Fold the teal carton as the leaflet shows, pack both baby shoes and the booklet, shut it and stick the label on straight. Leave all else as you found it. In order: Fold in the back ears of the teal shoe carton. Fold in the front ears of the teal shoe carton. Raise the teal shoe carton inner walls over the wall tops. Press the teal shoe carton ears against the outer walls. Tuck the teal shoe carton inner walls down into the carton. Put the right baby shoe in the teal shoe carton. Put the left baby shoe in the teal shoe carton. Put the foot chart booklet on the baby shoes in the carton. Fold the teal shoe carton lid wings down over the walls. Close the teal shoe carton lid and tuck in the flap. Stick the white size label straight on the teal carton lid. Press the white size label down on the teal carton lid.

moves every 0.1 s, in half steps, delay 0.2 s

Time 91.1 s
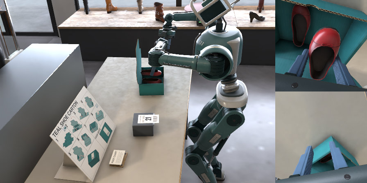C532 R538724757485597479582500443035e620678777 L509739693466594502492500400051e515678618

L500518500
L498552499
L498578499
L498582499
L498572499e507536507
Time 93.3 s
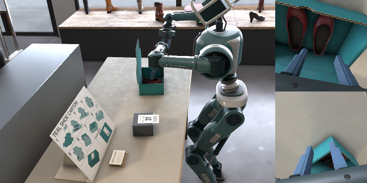C532 R538724757485597479582500443035e620677777 L509743690467594503493500400064e514681617

L501490382501482488500
L501498377499480487500e490498387
L501500377499480487500e499496384
L498500378500480490500e509498380
L494500377500480490500e519502383
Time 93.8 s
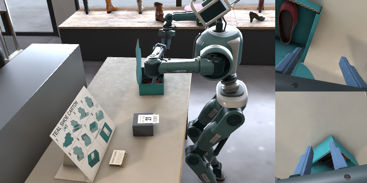C532 R538724757485597479582500443035e620678777 L509737660475597499508501400082e509677590

L485500381498476492500e528500384
L475506381497472493500e536504394
L462508385498468496500e544504399
L453508388499466497500e547504409
L451508391498466499500e548502422
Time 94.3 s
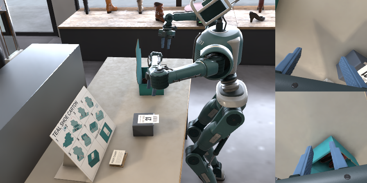C532 R538724757485597479582500443035e620677777 L504737627483598495531500405082e515677558

L448508392499464502500e549500432
L448510392500464500500e548502441
L448510392498464499500
L449510393497466501500
L449508393499466502500
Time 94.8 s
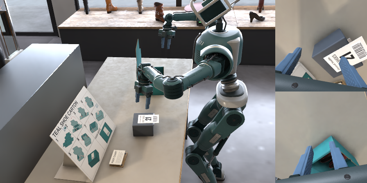C532 R538724757485597479582500443035e620677777 L490740597487599490561500421082e528678537

L449508393500466500500
L449508393500464500500
L448508395499464502500e513498487
L449508393497466501500e506494495
L448508392497466501500
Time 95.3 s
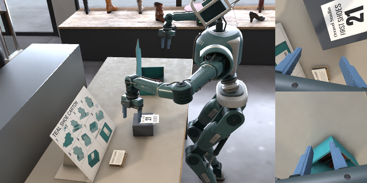C532 R538724757485597479582500443035e620677777 L475742567491599486584500445082e537679528

L448508395499466502500
L448510395499466502500
L453508402499468502500
L470504441500480500500
hold
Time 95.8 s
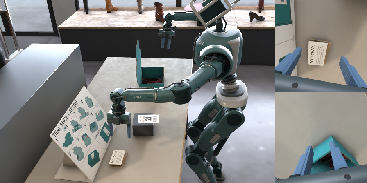C532 R538724757485597479582500443035e620677777 L462744540496599484596500473082e536680529

hold
hold
hold
hold
L499500502
hold
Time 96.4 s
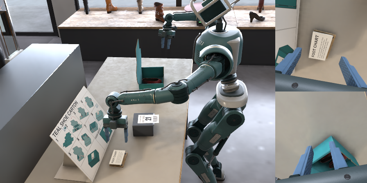C532 R538724757485597479582500443035e620677777 L458745533497599483598500481082e534681531

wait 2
L496536485
L494568469
L496574471
L495564479499500502496
L497556486e488518514
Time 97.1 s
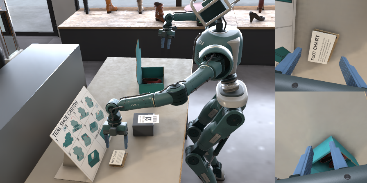C532 R538724757485597479582500443035e620677777 L457754529497599483598500481082e532684533

L500548490500500500496
L500526493
L499508497
hold
L499500502500500500496
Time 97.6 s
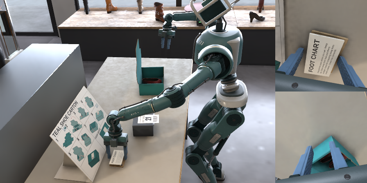C532 R538724757485597479582500443035e620677777 L457766526497599483598500481074e530689536

hold
L500500500500500500496
hold
L500500500500500500496
L500500500
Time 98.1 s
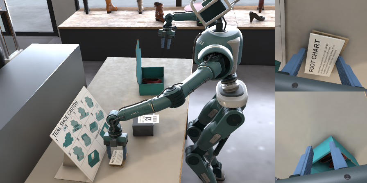C532 R538724757485597479582500443035e620677777 L456766526497599483598500481066e530689536

L500500500500500500496
hold
L500500500500500500496
hold
L500500500500500500496
hold
L500500500500500500505
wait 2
L500462500
L500426500
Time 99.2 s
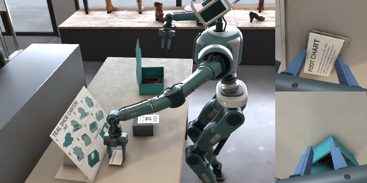C532 R538724757485597479582500443035e620677777 L456766526497598483598500481059e530689536

R502500501 L501410503
L505414511500502500500
L514420533500512500500
Re500502500 L528432558500520500500e527468475
L539458582501526498500
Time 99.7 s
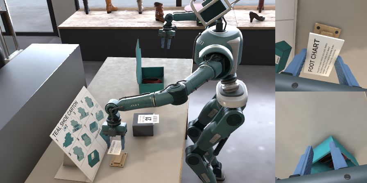C532 R538724757485597479582500443035e620677777 L457748527496598483598500480059e533682532

L547484602501532498500
L549496609501536498500
L551500610501536498500
L550500611501534498500
L550500614501536498500e487496508
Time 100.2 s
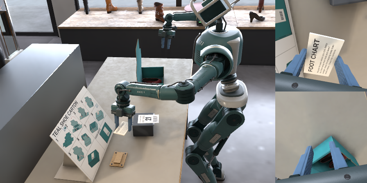C532 R538724757485597479582500443035e620678777 L468738550492598484589500455059e540678526

L552500613501536498500e480494515
L552500613501536498500e474496521
Re500502500 L552502613501536498500e466498528
L550500611501536498500e461498536
L550498611501536498500e455496544
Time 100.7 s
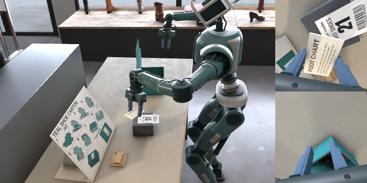C532 R538724757485597479582500443035e620677777 L482737580487598487569500428059e536677529

L551498610501536498500
L551498610503534499500
L551498610503534499500
L548500610500534500500
L543500611500532500500e451496590
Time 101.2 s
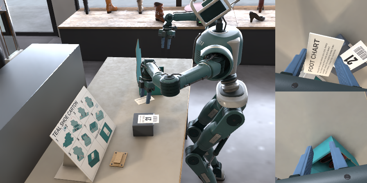C532 R538724757485597479582500443035e620678777 L497737611484598493541500409059e524677542

L536500611500528500500e456494596
L525500609500524500500e464498599
L516502608503518499500e473504603
L507502607503514499500e482502601
L503504606502512501500
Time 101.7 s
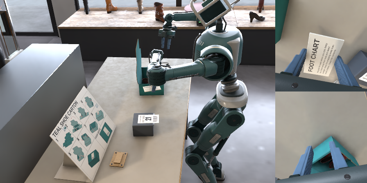C532 R538724757485597479582500443035e620678777 L508737641483598497514499401059e511677568

L500504607502512501500
L498504605500510500500
L498504605500510500500
L498504605502510501500
L498504605502510501500e526500597
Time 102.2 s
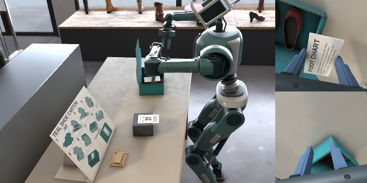C532 R538724757485597479582500443035e620678777 L509738668483599499503499400059e509678597

L497504604502510501500
L496502599502510501500
L497502561
hold
hold
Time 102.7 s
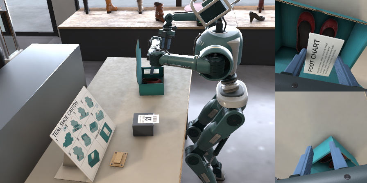C532 R538724757485597479582500443035e620678777 L510739700483599500492499400059e518680624

hold
L500500500
hold
L500516500
L497548501
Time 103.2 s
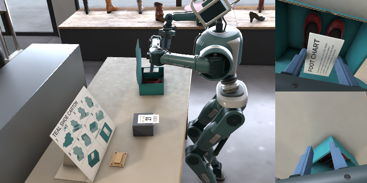C532 R538724757485597479582500443035e620678777 L509739702483599501492500400059e519680626

L497568501
L497572501
L497562501e507528507
L498546499
L500534500
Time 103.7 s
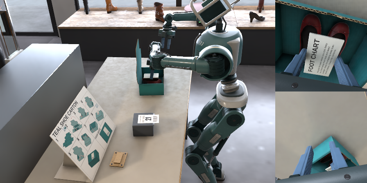C532 R538724757485597479582500443035e620678777 L509752702483599501492500400059e520688627

L500530500
L500522500500502500512
hold
hold
hold
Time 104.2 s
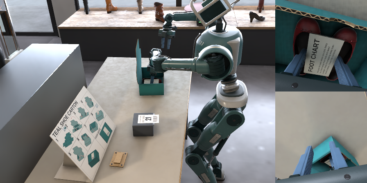C532 R538724757485597479582500443035e620678777 L509762702483599501492500400062e521692628

hold
hold
R497494486492516483505 L503456499
R495488472486532467500 L503414499500500500496
R493484468485538461500e438468502 L501402491500502500500e483442486
R493484468484540460500 L500410478500506500496
